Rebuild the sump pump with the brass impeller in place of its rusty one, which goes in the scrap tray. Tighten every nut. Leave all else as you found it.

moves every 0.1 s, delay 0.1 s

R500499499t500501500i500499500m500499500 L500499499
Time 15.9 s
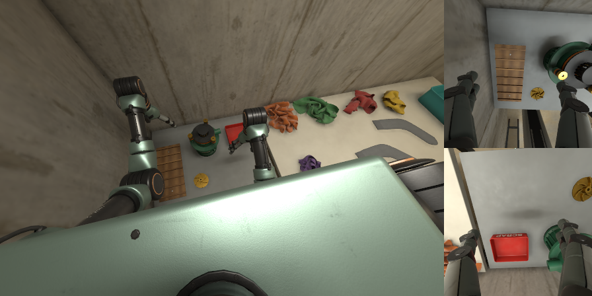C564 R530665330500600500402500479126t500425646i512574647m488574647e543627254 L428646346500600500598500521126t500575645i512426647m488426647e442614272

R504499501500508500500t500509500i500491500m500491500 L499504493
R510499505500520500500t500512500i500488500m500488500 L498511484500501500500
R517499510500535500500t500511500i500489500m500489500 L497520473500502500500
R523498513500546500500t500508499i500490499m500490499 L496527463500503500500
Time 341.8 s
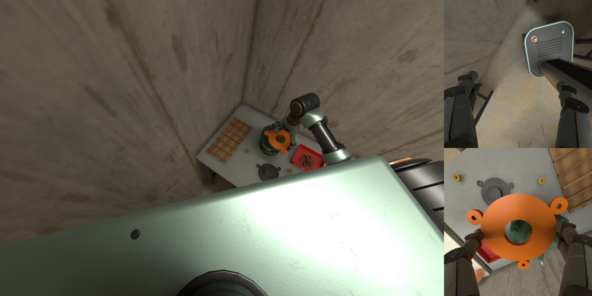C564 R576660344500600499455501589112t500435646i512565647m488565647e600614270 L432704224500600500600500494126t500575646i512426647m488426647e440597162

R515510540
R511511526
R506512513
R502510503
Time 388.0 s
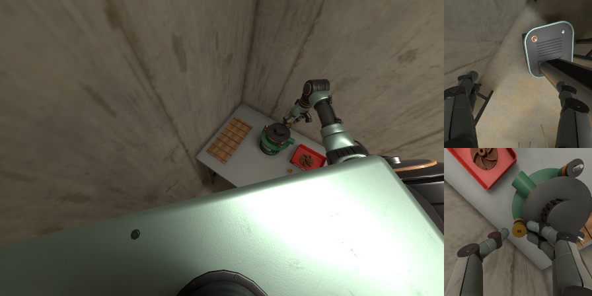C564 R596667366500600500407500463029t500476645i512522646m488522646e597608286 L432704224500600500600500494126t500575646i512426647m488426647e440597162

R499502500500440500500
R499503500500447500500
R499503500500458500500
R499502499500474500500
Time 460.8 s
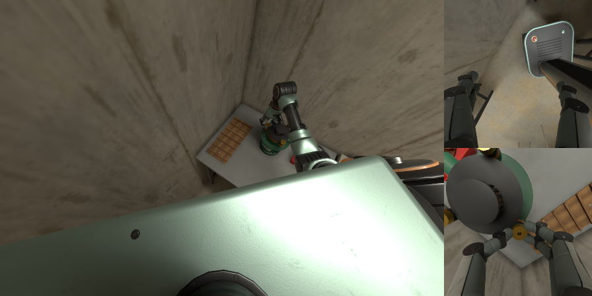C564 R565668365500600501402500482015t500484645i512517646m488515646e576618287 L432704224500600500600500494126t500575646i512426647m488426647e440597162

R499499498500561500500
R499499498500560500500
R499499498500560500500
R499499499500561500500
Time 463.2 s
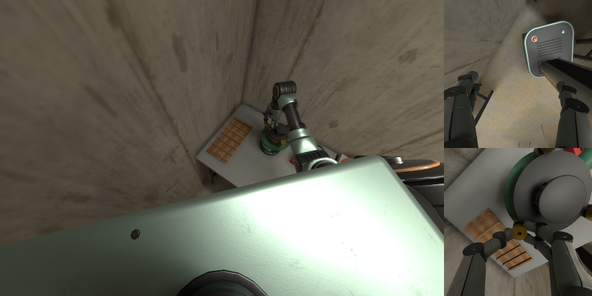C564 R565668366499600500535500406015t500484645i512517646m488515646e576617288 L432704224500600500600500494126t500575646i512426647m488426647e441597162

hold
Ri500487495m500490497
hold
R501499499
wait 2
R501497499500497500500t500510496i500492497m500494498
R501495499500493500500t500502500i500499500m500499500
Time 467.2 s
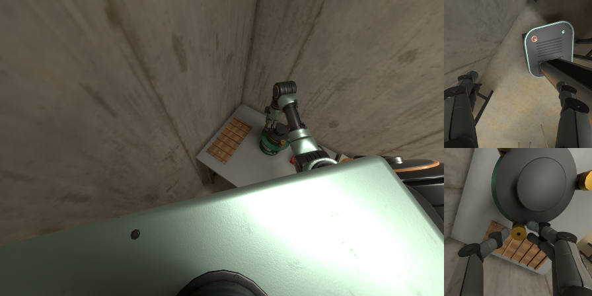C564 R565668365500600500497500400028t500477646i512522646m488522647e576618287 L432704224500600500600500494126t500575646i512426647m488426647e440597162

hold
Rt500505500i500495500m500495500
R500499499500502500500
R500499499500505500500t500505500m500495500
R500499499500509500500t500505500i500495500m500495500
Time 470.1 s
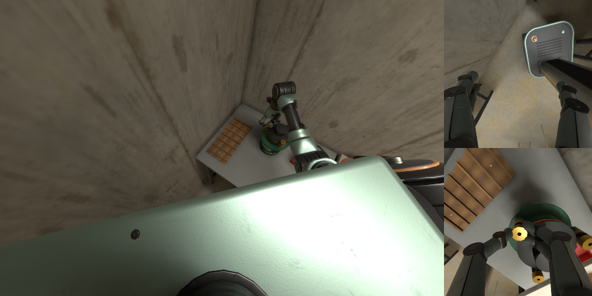C564 R564669365499600499599501515014t500484645i512515646m488516646e576618287 L432704224500600500600500494126t500575646i512426647m488426647e441597162

R501499499500561499500
R501499499500561500500
R501499499500560500500
R501499499500552500500
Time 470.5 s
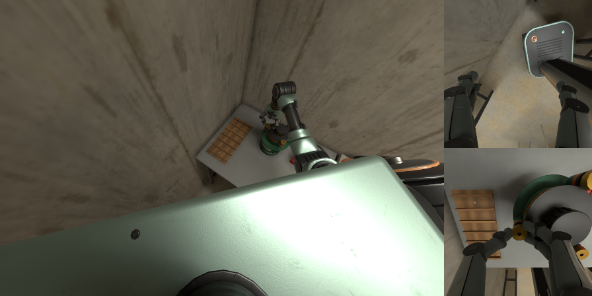C564 R565669365499600500570500428014t500484645i512515646m488516646e576618287 L432704224500600500600500494126t500575646i512426647m488426647e441597162

R501499499500543500500
R501499499500526500500
R500499499500511500500
hold
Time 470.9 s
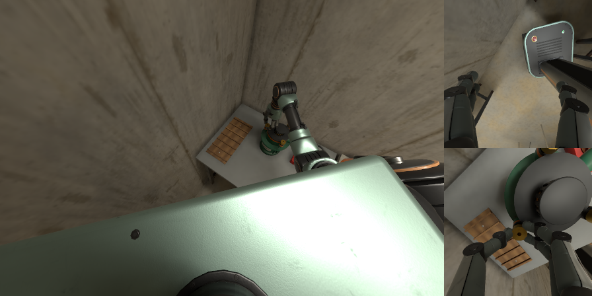C564 R565669366499600500536500407014t500484645i512515646m488516646e576618287 L432704224500600500600500494126t500575646i512426647m488426647e440597162

hold
R500497498500497500500t500513495i500490497m500490497
R500495498500492500500t500506498i500496499m500496499
R500494498500482500500t500499500i500501500m500501500
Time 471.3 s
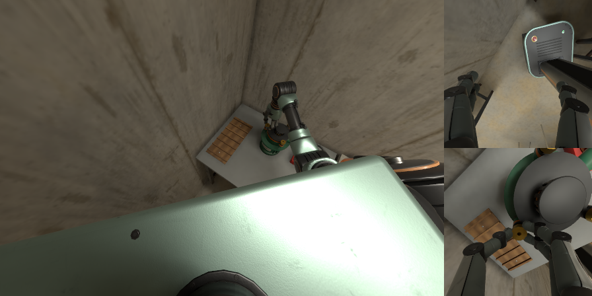C564 R565668365500600500539500408015t500483645i512515646m488516646e576618287 L432704224500600500600500494126t500575646i512426647m488426647e440597161

R500493498501470500500t500499500i500502500m500502500
R499493498501456500500t500498499i500503499m500503499
R499496498500446500500t500497499i500504499m500503499
R499499498499442500500t500497499m500503500
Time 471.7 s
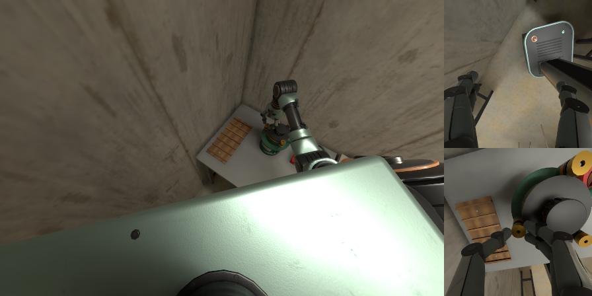C564 R564667365500600500582500443021t500480645i512518646m488519646e576618287 L432704224500600500600500494126t500575646i512426647m488426647e440597162

R500500499500439500500i500503500
R500500499500438500500i500502501
R500499498500440500500t500498501i500502501m500502501
R500499498500440500500
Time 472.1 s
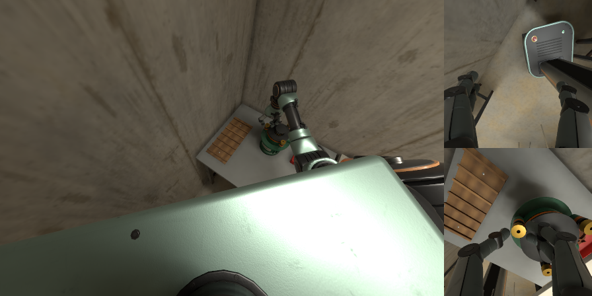C564 R564667365500600499597500525026t500478645i512521646m488521646e576618287 L432704224500600500600500494126t500575646i512426647m488426647e440597162

R500499498500440500500m500501500
R501499498500439500500
R501499499500440501500
R501499499500439500500
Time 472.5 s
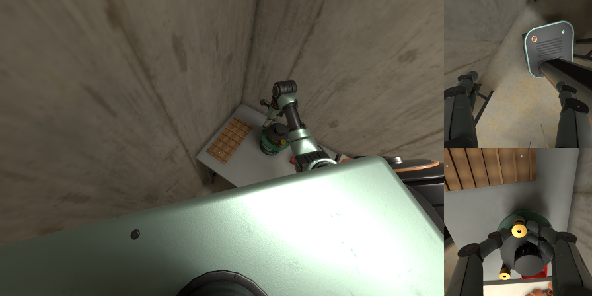C564 R565667365501600500555500583028t500476646i512522646m488522646e576618287 L432704224500600500600500494126t500575646i512426647m488426647e440597162

R501500499500439500500
R500500499500439500500
R501499499500440500500
R501499499500440500500
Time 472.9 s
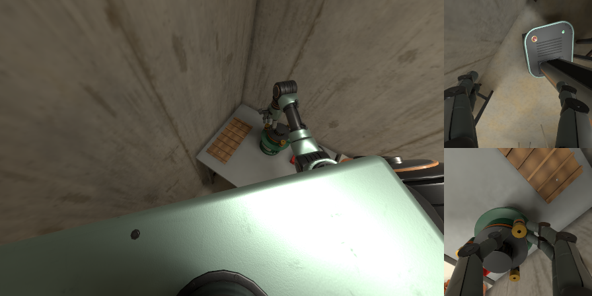C564 R565667365500600500473500596028t500476646i512522646m488522646e576618287 L432704224500600500600500494126t500575646i512426647m488426647e440597162

R501499500500440500500
R501499500500439500500
R500499500500440500500
R500499500500440500500
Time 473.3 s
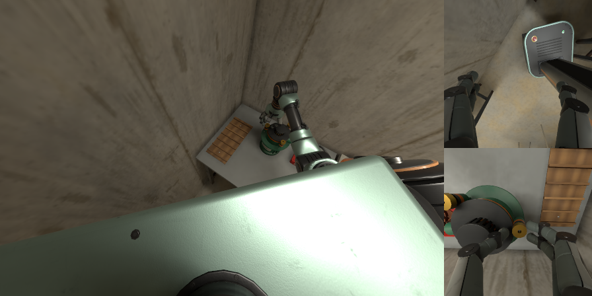C564 R565667365500600500406500535028t500476646i512522646m488522646e577618287 L432704224500600500600500494126t500575646i512426647m488426647e440597162

R500499500500439500500
R500499500500440500500
R499499500500440500500
R499499500500440500500
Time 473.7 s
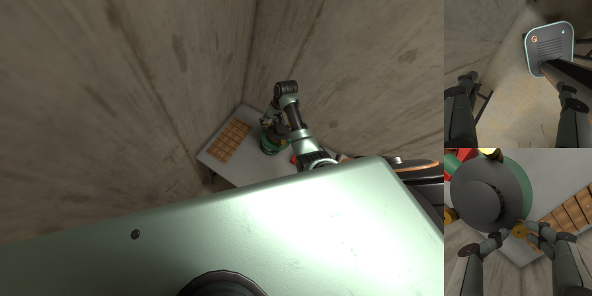C564 R565667365500600500412500452028t500476646i512522646m488522646e577618287 L432704224500600500600500494126t500575646i512426647m488426647e440597162

R499500500500440500500
R499502500500440500500
R499503500500446500500
R500503499501458500500
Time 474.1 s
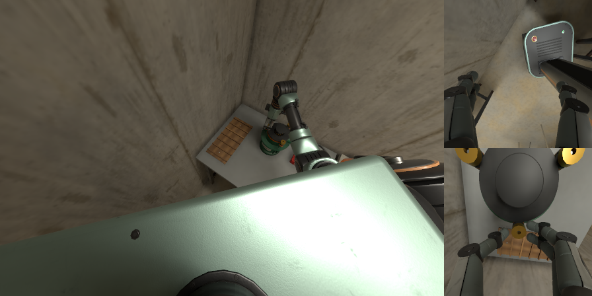C564 R565668365500600500467500406028t500476646i512522646m488522646e576617287 L432704224500600500600500494126t500575646i512426647m488426647e440597162

R500502499501474500500
R500501499500489500500
hold
hold
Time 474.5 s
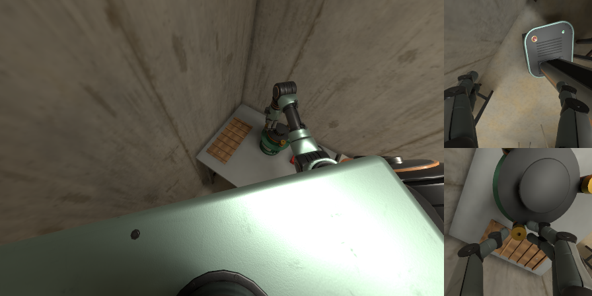C564 R565669366500600500498500400028t500476646i512522646m488522646e576618287 L432704224500600500600500494126t500575646i512426647m488426647e440597162

R500499499500501500500t500505500i500495500m500495500
R500499499500503500500
R500499499500505500500t500505500
R500499499500509500500t500505500i500495500m500495500
R500499499500519500500t500504498i500498499m500498499
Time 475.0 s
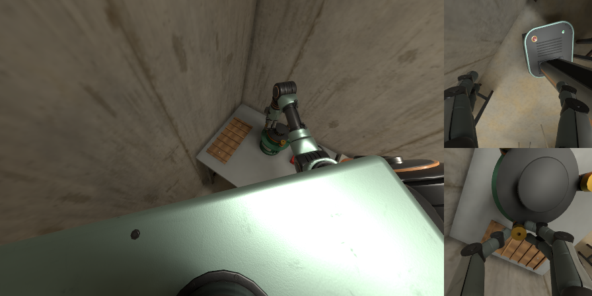C564 R565669365500600500493500400020t500481646i512517646m488518647e576618287 L432704224500600500600500494126t500575646i512426647m488426647e440597162

R501499499501531500500t500510496i500494498m500493498
R501499499501544500500t500515493i500490496m500489495
R501499499500553500500t500515493i500489496m500488495
R501498498500558500500t500515494i500488496m500487495
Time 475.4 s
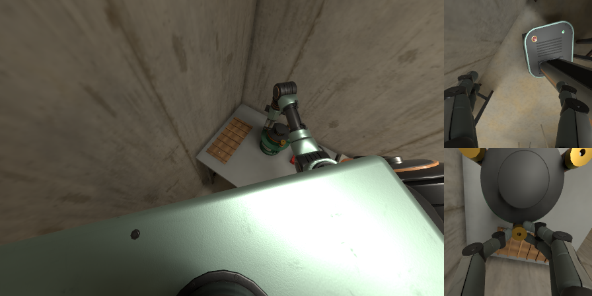C564 R565669365500600501446500416015t500484645i512515646m488516646e576618287 L432704224500600500600500494126t500575646i512426647m488426647e440597162

R500498498500559500500
R500498498500561500500
R500498498500560500500i500489496
R500498498500561500500
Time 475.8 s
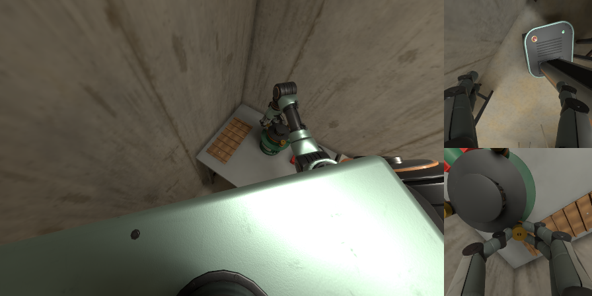C564 R565669365500600500404500472014t500484645i512515646m488516646e576618286 L432704224500600500600500494126t500575646i512426647m488426647e440597162

R500498498500560500500
R500498498500560500500
R500498499500560500500
R500498499500560500500
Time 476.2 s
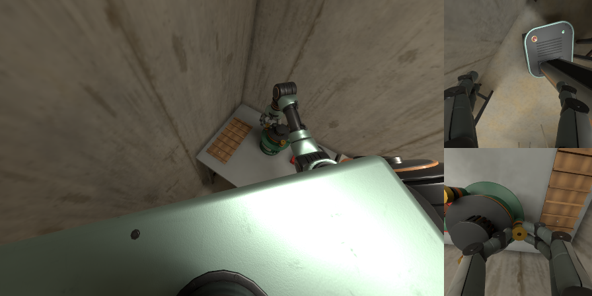C564 R565669365500600500422500562014t500484645i512515646m488516646e576618286 L432704224500600500600500494126t500575646i512426647m488426647e440597162

R500498499500560500500
R500498499500561499500
R499498499500561499500
R500499499500560500500
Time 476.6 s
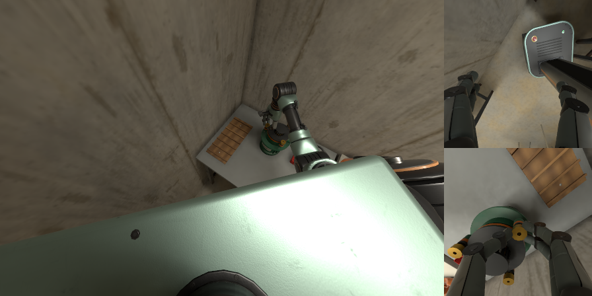C564 R565669365500600499484501599014t500484645i512515646m488516646e576618286 L432704224500600500600500494126t500575646i512426647m488426647e441597162

R500499499501560500500
R500498499500561500500
R500498499500561500500
R500499500500559500500
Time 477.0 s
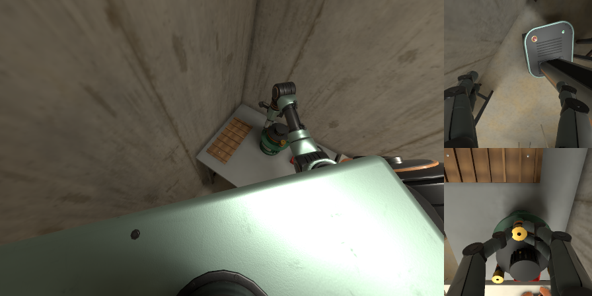C564 R565669365500600499571501570014t500484645i512515646m488516646e576618287 L432704224500600500600500494126t500575646i512426647m488426647e441597162

R500498499500561500500
R500498499500560500500
R500499500500561500500
R501499500500561499500
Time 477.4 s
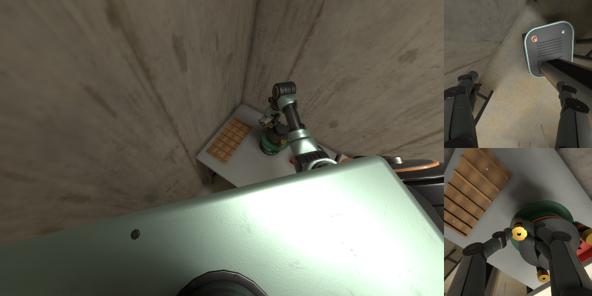C564 R564669365499600500600501504014t500484645i512515646m488516646e576618287 L432704224500600500600500494126t500575646i512426647m488426647e440597162

R501498499500560499500
R501498499500559500500
R501499499500553500500
R501498499500543500500
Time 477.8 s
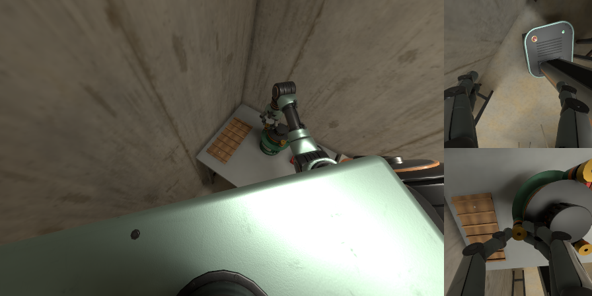C564 R565669365500600500570500428014t500484645i512515646m488515646e576618287 L432704224500600500600500494126t500575646i512426647m488426647e441597162

R500498499500526500500
hold
hold
hold
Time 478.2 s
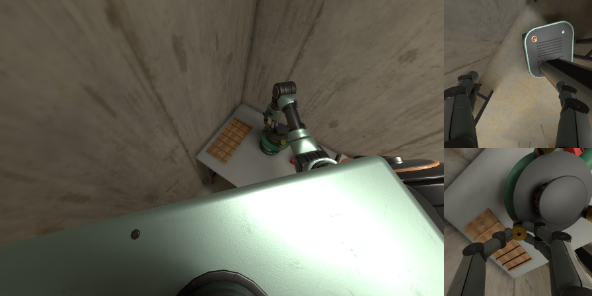C564 R565669365499600500535500406014t500484645i512515646m488516646e576618287 L432704224500600500600500494126t500575646i512426647m488426647e440597162

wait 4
R500496499500498500500t500509497i500493498m500493498
R500494499500493500500t500502500i500499500m500499500
R500493499501482500500t500499500i500501500m500501500
R499492498501470500500t500498500i500502500m500502500
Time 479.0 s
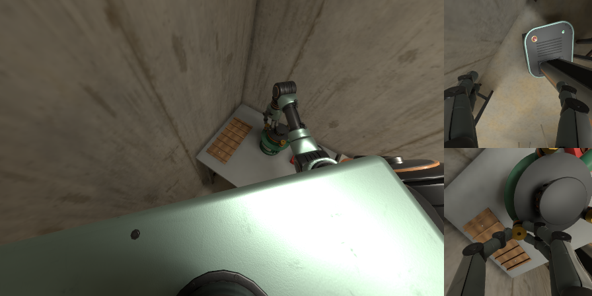C564 R565669365499600499539500408016t500483645i512515646m488516646e576618287 L432704224500600500600500494126t500575646i512426647m488426647e440597161

R499494498500457500500t500497499i500503499m500503499
R499497498500447500500t500497499i500503499m500503499
R499500498500440500500i500504500m500502500
R500500498500439500500t500497500m500502500
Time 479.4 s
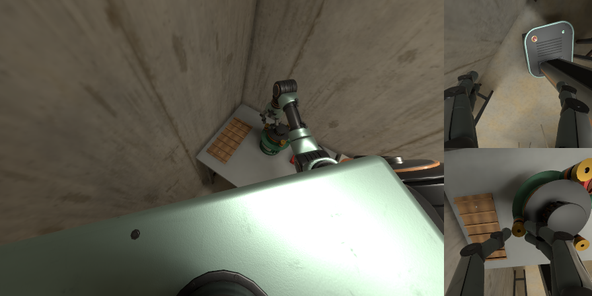C564 R564667365499600500588500452023t500479645i512519646m488520646e576618287 L432704224500600500600500494126t500575646i512426647m488426647e440597162

R500500498500440500500i500503501m500502501
R500499498500439500500t500498501
R500499498500439500500
R500499498500438500500
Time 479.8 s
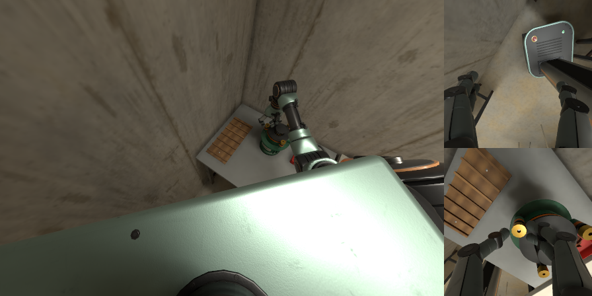C564 R564667365500600500597500523027t500477645i512522647m488522646e576618287 L432704224500600500600500494126t500575646i512426647m488426647e440597162

R501499498500439500500
R501499499500441500500
R501499499500440500500
R501500499500440500500
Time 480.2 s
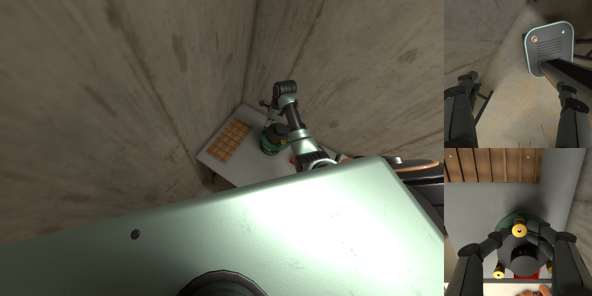C564 R565667365500600500546500589028t500476646i512522647m488522647e576618287 L432704224500600500600500494126t500575646i512426647m488426647e440597162

R501500499500440500500
R501499499500439500500
R501499500500440500500
R501499500500440500500
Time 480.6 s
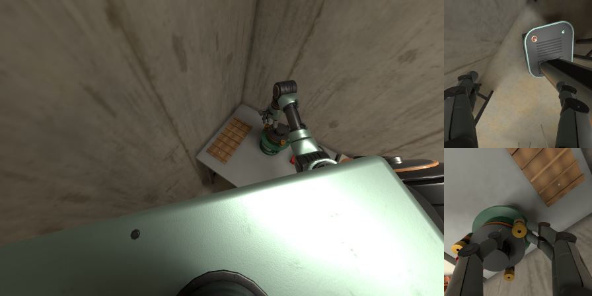C564 R565667365501600500454500589028t500476646i512522647m488522647e576618286 L432704224500600500600500494126t500575646i512426647m488426647e440597162

R500499500500439500500
R500499500500440500500
R500499500500439500500
R500499500500439500500
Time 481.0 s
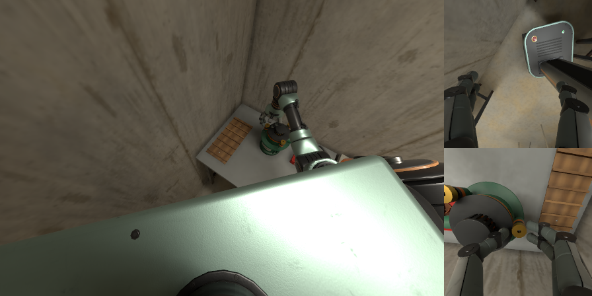C564 R565667365500600500406500535028t500476646i512522647m488522647e576618287 L432704224500600500600500494126t500575646i512426647m488426647e440597162

R500499500500440500500
R500499500500440500500
R500499500500439500500
R499500500500439500500
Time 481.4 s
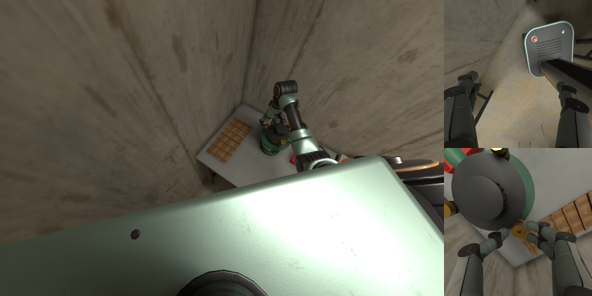C564 R565667365500600500412500453028t500476646i512522647m488522647e577618287 L432704224500600500600500494126t500575646i512426647m488426647e440597162

R499502500500439500500
R499503500500446500500
R499503499500457500500
R499502499500475500500
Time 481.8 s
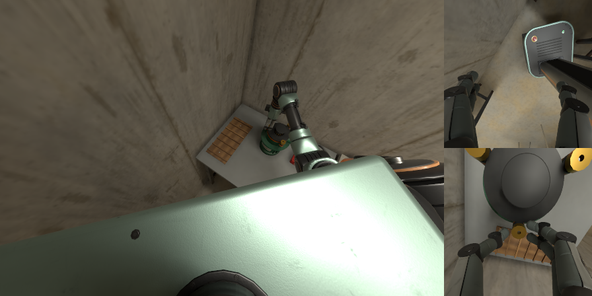C564 R565668366500600500481500402028t500476646i512522647m488522647e576618287 L432704224500600500600500494126t500575646i512426647m488426647e440597162

R500501499501489500500
hold
R500499499500500500500
hold
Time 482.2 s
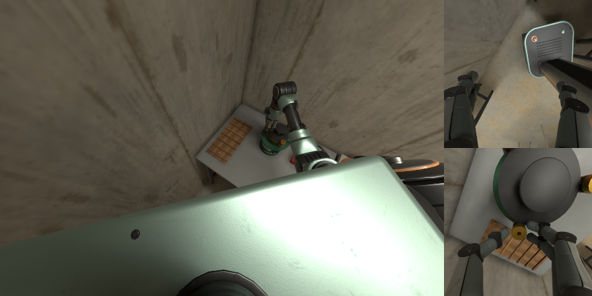C564 R565669366500600501498501400028t500476646i512522647m488522647e576618287 L432704224500600500600500494126t500575646i512426647m488426647e440597162

hold
hold
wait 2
R500500499
hold
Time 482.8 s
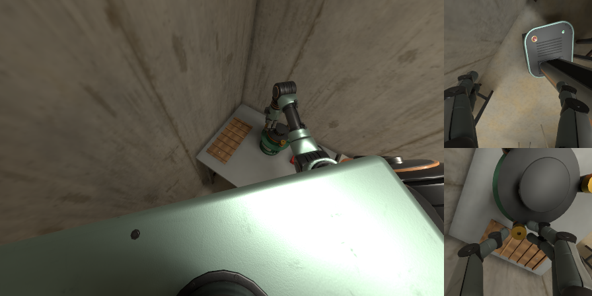C564 R565669366500600500497500400028t500476646i512522647m488522647e576618287 L432704224500600500600500494126t500575646i512426647m488426647e440597162

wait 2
R500499499500501500500t500505500i500495500m500495500
R500499499500502500500
R501499499500505500500t500505500i500494500m500495500
R501499499500509500500t500505500i500495500m500495500
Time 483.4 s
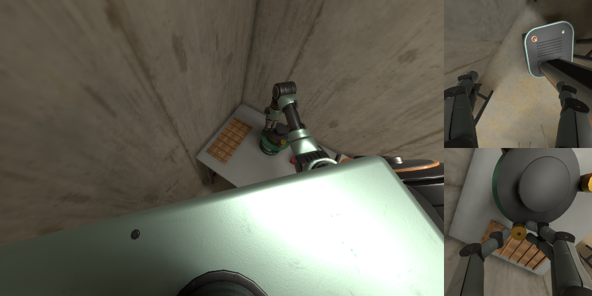C564 R565669365500600500495500400021t500480646i512518647m488518647e576618287 L432704224500600500600500494126t500575646i512426647m488426647e440597162

R501499499500519500500t500506498i500496499m500496499
R500499499500530500500t500513494i500491496m500490496
R500499499500543500500t500519491i500487494m500485493
R500499499500554500500m500485493
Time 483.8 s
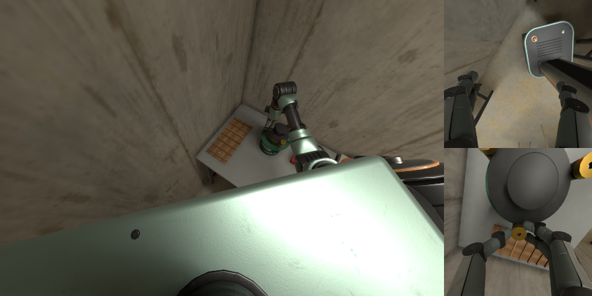C564 R565669365500600500464500407015t500483645i512515646m488517646e576618287 L432704224500600500600500494126t500575646i512426647m488426647e440597162

R501498499501559500500t500519492i500486495m500484494
R501498498501558499500
R500498498500558499500
R500498498500559500500t500518492
